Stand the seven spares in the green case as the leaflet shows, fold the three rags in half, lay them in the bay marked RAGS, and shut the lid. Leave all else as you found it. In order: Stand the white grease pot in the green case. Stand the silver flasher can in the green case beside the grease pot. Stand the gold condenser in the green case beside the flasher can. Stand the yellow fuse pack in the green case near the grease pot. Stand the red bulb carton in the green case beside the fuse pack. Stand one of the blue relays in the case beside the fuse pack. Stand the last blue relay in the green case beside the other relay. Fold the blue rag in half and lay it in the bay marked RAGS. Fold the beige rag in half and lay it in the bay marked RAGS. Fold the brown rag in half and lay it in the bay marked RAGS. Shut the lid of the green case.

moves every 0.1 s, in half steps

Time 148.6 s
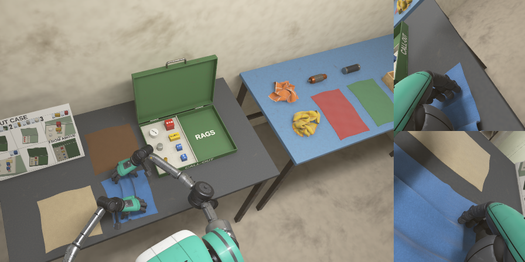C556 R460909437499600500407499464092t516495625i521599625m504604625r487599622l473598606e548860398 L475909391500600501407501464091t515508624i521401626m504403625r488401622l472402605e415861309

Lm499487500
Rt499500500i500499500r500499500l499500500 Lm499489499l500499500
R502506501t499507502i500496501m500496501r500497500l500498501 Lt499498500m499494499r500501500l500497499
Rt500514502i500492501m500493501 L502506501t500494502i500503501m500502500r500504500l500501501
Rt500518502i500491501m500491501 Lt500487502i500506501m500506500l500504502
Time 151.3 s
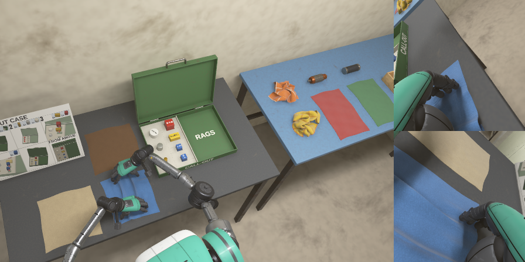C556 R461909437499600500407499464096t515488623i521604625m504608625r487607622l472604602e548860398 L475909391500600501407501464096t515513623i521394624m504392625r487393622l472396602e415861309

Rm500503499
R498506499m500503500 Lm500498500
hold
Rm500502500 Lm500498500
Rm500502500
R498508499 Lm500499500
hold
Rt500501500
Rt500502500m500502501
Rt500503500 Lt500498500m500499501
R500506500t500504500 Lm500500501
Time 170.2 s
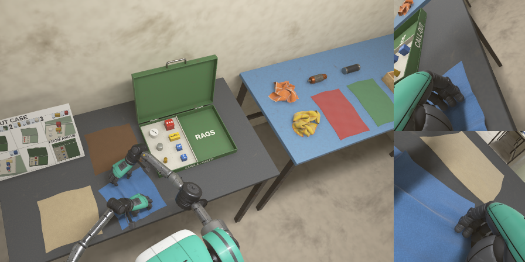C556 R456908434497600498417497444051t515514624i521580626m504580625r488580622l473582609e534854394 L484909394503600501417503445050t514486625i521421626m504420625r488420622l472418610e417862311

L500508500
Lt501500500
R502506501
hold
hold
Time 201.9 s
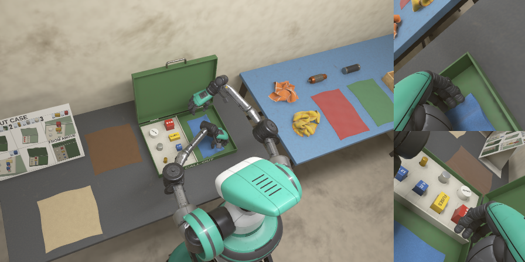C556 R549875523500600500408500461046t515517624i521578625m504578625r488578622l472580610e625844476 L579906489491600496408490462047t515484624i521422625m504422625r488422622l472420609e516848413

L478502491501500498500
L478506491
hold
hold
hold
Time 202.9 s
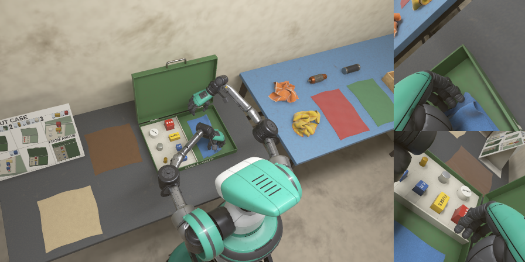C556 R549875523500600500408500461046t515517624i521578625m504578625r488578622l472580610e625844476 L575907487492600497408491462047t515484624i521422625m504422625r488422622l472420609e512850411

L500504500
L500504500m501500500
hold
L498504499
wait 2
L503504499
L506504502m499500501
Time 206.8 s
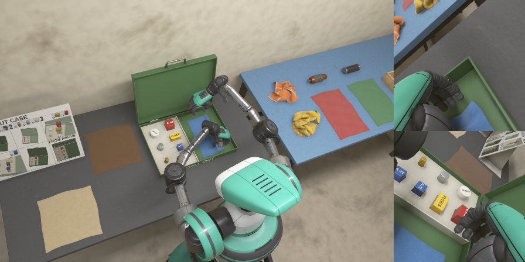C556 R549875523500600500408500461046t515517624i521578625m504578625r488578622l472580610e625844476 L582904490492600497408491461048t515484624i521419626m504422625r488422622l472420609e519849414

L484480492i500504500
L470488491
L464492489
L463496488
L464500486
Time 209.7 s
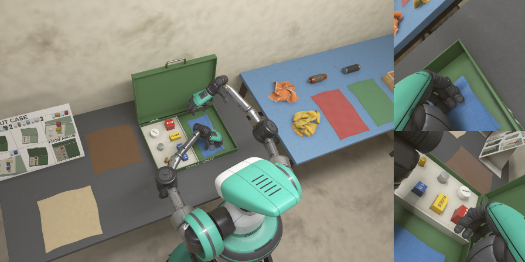C556 R549875523500600500408500461046t515517624i521578625m504578625r488578622l472580610e625844476 L571907486492600497408491461046t515484624i520423625m504423625r488422622l472420609e509851410

L511504505
L513504506
L514504504i501497500
L512504503i501496501
Lm500497500
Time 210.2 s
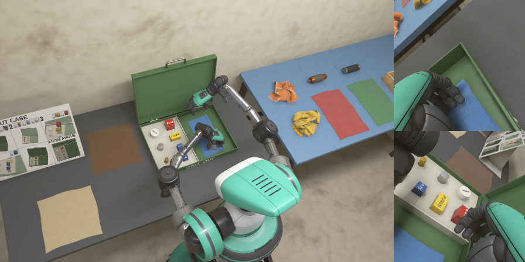C556 R549875523500600500408500461046t515517624i521578625m504578625r488578622l472580610e625844476 L574907488492600497408492461045t515484624i521425625m504424625r488422622l472420609e512851411

Li501495501
Lm499497501
Li500494501
R497500498 L502496501
R492498495 L502484501i500493500
R485498490 L502470501t500499500i500496500m500499500r500501500l500501500
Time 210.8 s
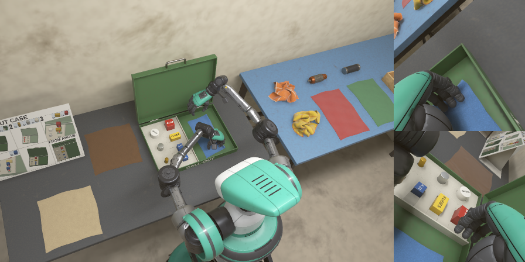C556 R548875523500600500408500461046t515517624i521578625m504578625r488578622l472580610e624844476 L574906488492600497408491461049t515484624i521420626m504421626r488422622l472420609e512850411

R478496486 L501454498i500502499m500502499
R473496483500502500500 L496446495i500504499m500503499
R470494484 L489446491i500500499m500501500r500502500l500502500
R472496485i500499500m500499500r500499500l500499500 L477452483499500497500t500494500i500501500m500502500r500504500l500504500
R474496486 L465454473500502496500t500499500i500502500m500501500r500501500l501500500e451480476
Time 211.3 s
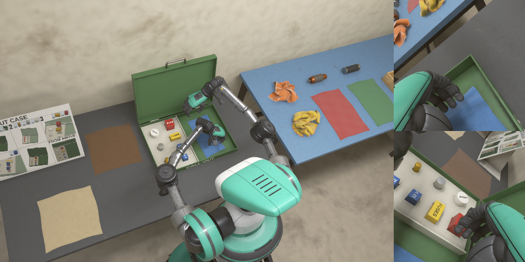C556 R542874519500600500408500462046t515517624i521577625m504578625r488578622l472580610e621844476 L572894486492600497408492461045t515482624i521421625m504423625r488424622l472423609e508845410

R472498485 L453458466500502496500t500497500m500502500r500499500l500498500
R472496485 L448458462502502497500t500502500m501500500l500498500
R473496483t500501500 L449458461502500497500
R473494483 L449458461500500496500m500499500
R472496485500502500500 L449460461500502496500
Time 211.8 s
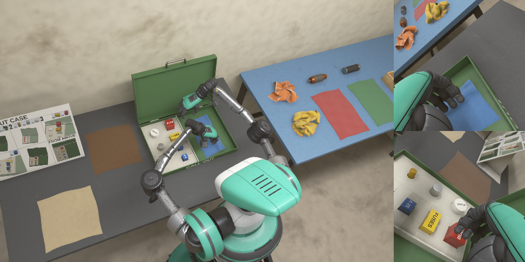C556 R535873515500600500408500462045t515517624i521577625m504577625r488577622l472579610e617843475 L560883477496600499408496462043t515482624i521423625m504424625r488423622l472422609e494842401

R474496486 L448458462500502496500e454486457
R475496487m500499500 L451460465500502496500
R478496486 L457464468
R481498488 L466474471499500497500
R486498491 L475478479
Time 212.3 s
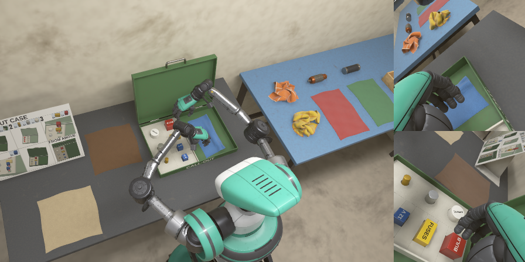C556 R529872512500600500407500463044t515517624i521577625m504576625r488577622l472579610e613843474 L548874468499600500407499463044t515482624i521423625m504424625r488423622l472422609e484840391

R492498497 L484486488
L493494496500502500500
hold
hold
hold
B500501500
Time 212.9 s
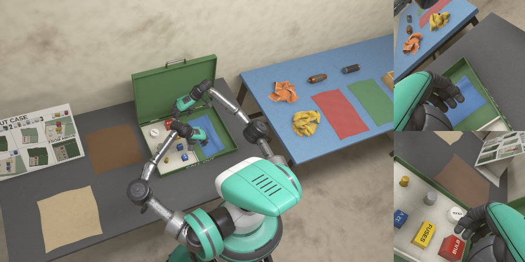C556 R528872512500600500407500463044t515517624i521577625m504576625r488577622l472579610e612842474 L546873467499600500407499463044t515482624i521423625m504424625r488423622l472422609e483840389

B500505500
B499511500
B499517500
B498522500
R496498495 B498528500
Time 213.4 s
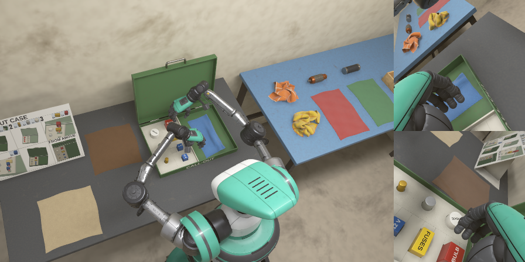C556 R523872508500600500407500463044t515517624i521577625m504576625r488577622l472579610e607842470 L542873463499600500407499463044t515482624i521423625m504424625r488423622l472422609e478840386

B497534500
B497539500
B497543500
B497548500
B496552500
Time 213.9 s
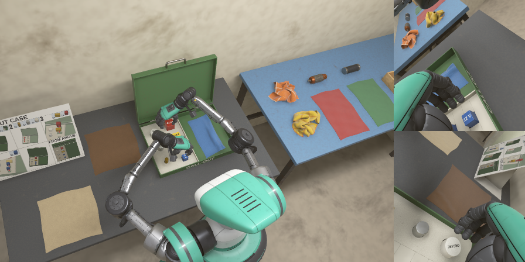C556 R506872496500600500407500463044t515517624i521577625m504576625r488577622l472579610e591842458 L525873451499600500407499463044t515482624i521423625m504424625r488423622l472422609e461840374

B495556500
B495559500
B496562499
B496565499
B495567500
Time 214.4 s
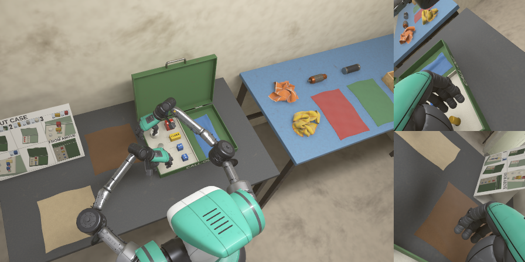C556 R485872479500600500407500463044t515517624i521577625m504576625r488577622l472579610e567842440 L504873435499600500407499464044t515482624i521423625m504424625r488423622l472422609e437840356

B494568500
B495569500
B495570500
B495570500
B495570500
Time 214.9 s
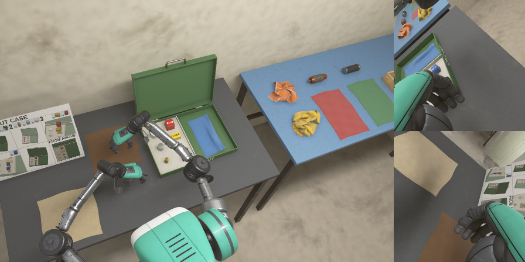C556 R454872456500600500407500463044t515517624i521577625m504576625r488577622l472579610e538842419 L472873412499600500407499463044t515482624i521423625m504424625r488423622l472422609e408840334

B495569500
B495567500
B495565500
B495563500
B495560500
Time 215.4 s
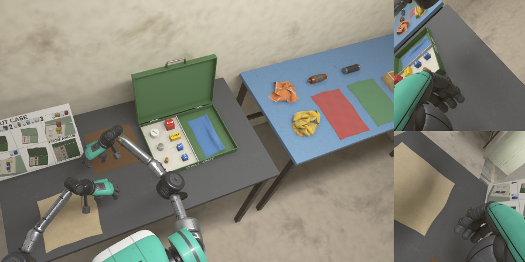C556 R429872438500600500407500463044t515517624i521577625m504576625r488577622l472579610e511842398 L447873393500600500407499463044t515482624i521423625m504424625r488423622l472422609e381840314

B496556500
B496552500
B496548500
B497544500
B497540500
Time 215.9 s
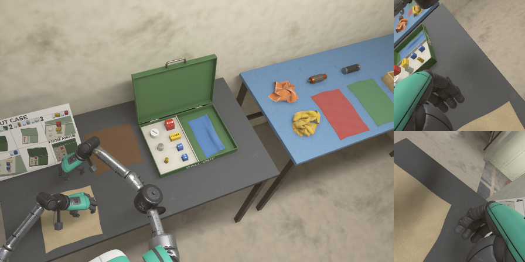C556 R405872420500600500407500463044t515517624i521577625m504576625r488577622l472579610e490842383 L424873376500600500407500463044t515482624i521423625m504424625r488423622l472422609e360840299

B498535500
B498529500
B498523500
B498517500
B499512499
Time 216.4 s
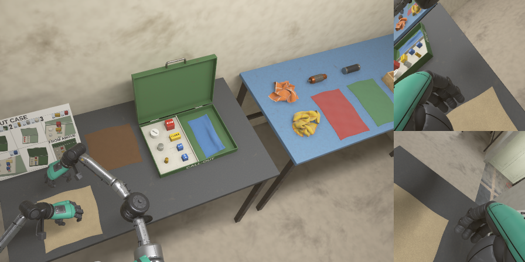C556 R394872412500600500407500463044t515517624i521577625m504576625r488577622l472579610e479842374 L412873367500600500407500464044t515482624i521423625m504424625r488423622l472422609e349840290

hold
hold
hold
hold
L501498498
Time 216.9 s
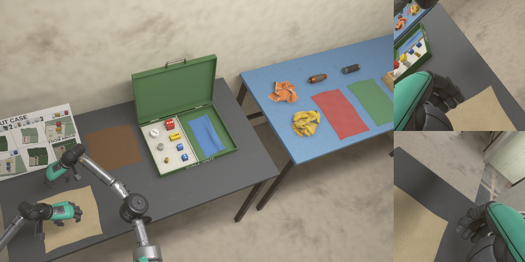C556 R393872412500600500407500463044t515517624i521577625m504576625r488577622l472579610e478842374 L412873367499600500407499464044t515482624i521423625m504424625r488423622l472422609e348840290

hold
hold
hold
hold
R501514498 L499514497
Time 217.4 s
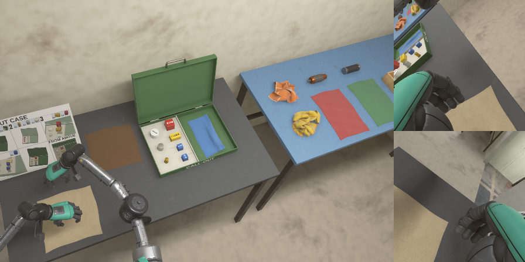C556 R393872411500600500407500463044t515517624i521577625m504576625r488577622l472579610e478842374 L412873367499600500407499464044t515482624i521423625m504424625r488423622l472422609e348840290

R499528497 L498530496
R498546499 L496546495
R498552499 L494554494
R499560497 L494560494
R499558497 L494560494
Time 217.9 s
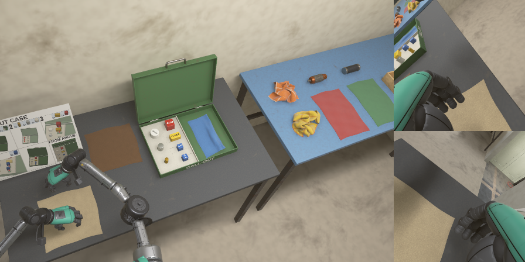C556 R393882411500600500407500463044t515517624i521577625m504576625r488577622l472579610e479848373 L411882366500600500407500464044t515482624i521423625m504424625r488423622l472422609e347845287

R499558497499502502500 L495558492e496522488
R499560497 L495560492e496520488
R499560497 L495560492
R499558497 L494558494
R498552499 L494552494
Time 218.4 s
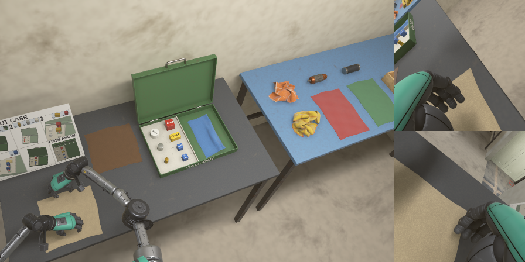C556 R392899410500600499407499464044t515517624i521577625m504576625r488577622l472579610e479855372 L409899364500600500407500464044t515482624i521423625m504424625r488423622l472422609e346852285

R498546499 L496546495
R499536497502500501500 L496536495
R499524497 L498524496
L499512497
hold
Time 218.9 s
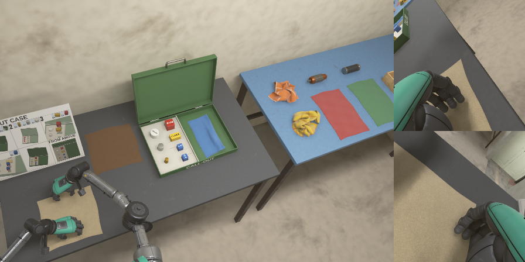C556 R392907410499600500407499464044t515517624i521577625m504576625r488577622l472579610e479858371 L409907363500600500407500464044t515482624i521423625m504424625r488423622l472422609e346856283

L500500500
R500500500
hold
R500502500 L500502500
R500504500 L500506500
R500508500 L500508500
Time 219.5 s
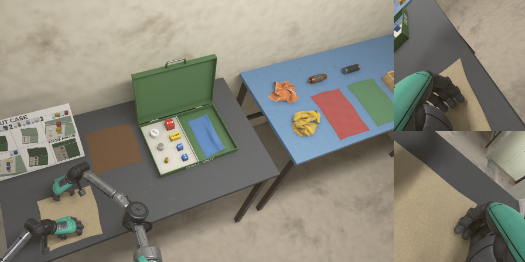C556 R392908410499600500407499464044t515517624i521577625m504576625r488577622l472579610e479858371 L409908363500600500407500464044t515482624i521423625m504424625r488423622l472422609e346856283

R500508500 L500508500
R501508498 L501508498
R501506498 L501508498
R500508500 L499510497
R500510500t501500501
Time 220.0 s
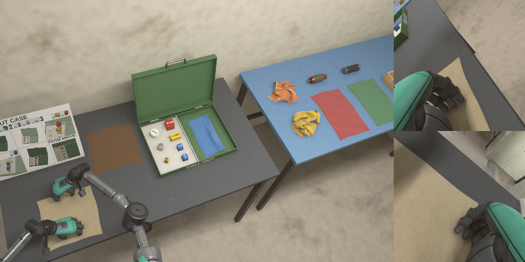C556 R392909410499600500407499464044t514517624i521577625m504576625r488577622l472579610e478858370 L409909363500600500407500464044t515482624i521423625m504424625r488423622l472422609e347856283

Rm500501500
Rt501501501
Li500501501
Rt502501500 Lt500501501
hold
R500510500498500499500 L500508500
R500508500499500497500 L500510500499500502500
L498508499
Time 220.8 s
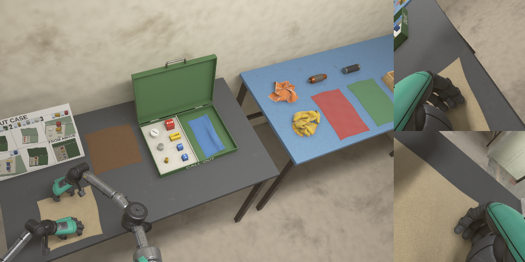C556 R392909410500600501407501464044t514517624i521577625m504576625r488577622l472579610e478858370 L409909363500600500407500464044t515483625i521425626m504424625r488423622l472422609e347856283

Rt502503500i500498500m500498500r500498500l500499500 Lt500498500i500501500m500502500r500502500l500502500
R503508502t501506499m500499500r500494500l500494500 L495508497t500495499i500504500m500501500r500507500l500507500
R508510503t501513498i500494500m500497500 L492508497t501490498i500507499m500502499
R510510504t502519496i499491499m500496499 L490508496t501484497i500510498m500503499
R511510505i499490498m500495499r500498500l501498500 L488508497t501485497i500513498m500504499r500502500l500502500
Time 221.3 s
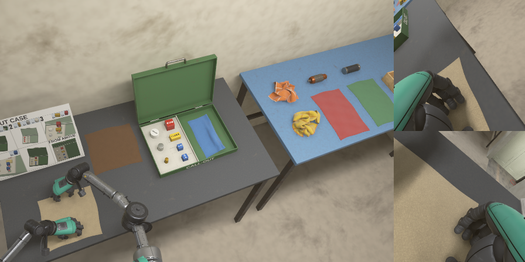C556 R392909410500600500407500464032t516529623i521577625m504574625r488572622l472574610e478858371 L408909363500600501407500464032t516473623i521425626m504426624r488430622l472428609e346857283

R513510506t501509498i500488498m500495499r500497500l501497500 L488508497t501489498i500512498m500504500r500502500l500502500
R514508504t500501500i500491499m500497500r500497500l500496500 L488508497t500497499m500503500r500503500l500503500
R514508504t500502500i500491499m500497500r500497500 L488508497t499511503i500498500m500502501r500499500l500499500
R513508506t499500501i500493500r500497500l500497500 L488508497t499507502i500501500m500499500r500501500l500501500
R513508506t500503500i500491499m500497500r500497500 L488508497t500499500i500504499m500499500
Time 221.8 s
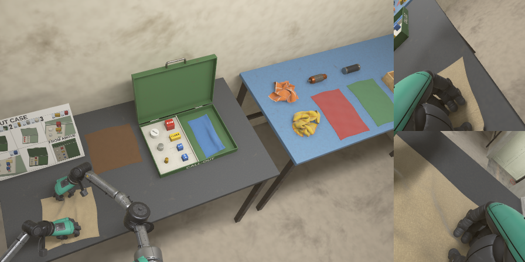C556 R394909411500600500407500464018t516537621i521571625m504568624r488567622l472569610e480859371 L406909362500600501407500464027t515471623i521427625m504430625r488432622l472430609e345857281

R513508506t500504499i500490498m500497500r500497500l500497500 L488508497t500503501i500499500m500501500
Rt500506499i500489498m500496500r500497500l500497500 Lt500498500i500504500
Rt500503500 Lt500492498i500508499m500503500
Rt498486504i500501501m500502501r500503500l500503500 Lt501487496i500512498m500504499
Rt498483504 Lr500501500
